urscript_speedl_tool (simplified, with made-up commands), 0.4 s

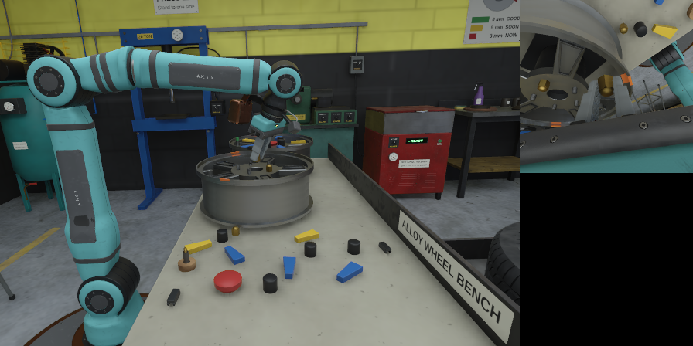R -13 198 855, -34 92 22, -54 0 -84, 20. Base. Camera 435, -1 28 96, 100 3 0

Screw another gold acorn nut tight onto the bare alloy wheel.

speedl(in_tool([-0.161, -0.150, 0.030, 0.21, -0.09, 0.41]), a=5)
rq_move(253)
set_base([0.000, 0.000, 0.000])
